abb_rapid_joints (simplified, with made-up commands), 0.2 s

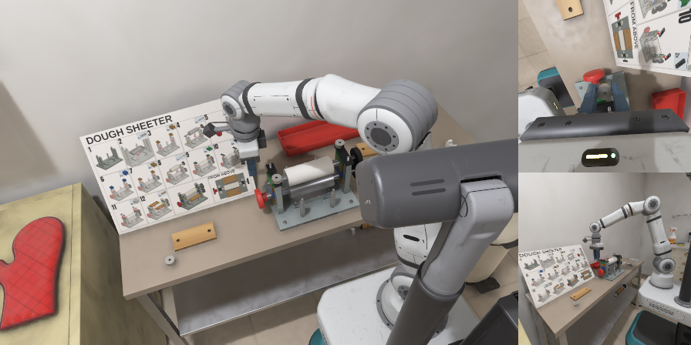R joints -33 14 101 0 65 -48, 465 267 927, 0 1 -100, 99 -16 0, 25. Torso joints 319. Base. Camera -227 367 1697, 65 -11 -75, -28 -95 -10
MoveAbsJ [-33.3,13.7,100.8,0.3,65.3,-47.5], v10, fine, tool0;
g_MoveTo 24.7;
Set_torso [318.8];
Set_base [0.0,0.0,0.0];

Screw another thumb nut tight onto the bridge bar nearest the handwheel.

MoveAbsJ [-31.8,11.6,100.3,0.1,68.1,-58.2], v150, fine, tool0;
g_MoveTo 0.1;
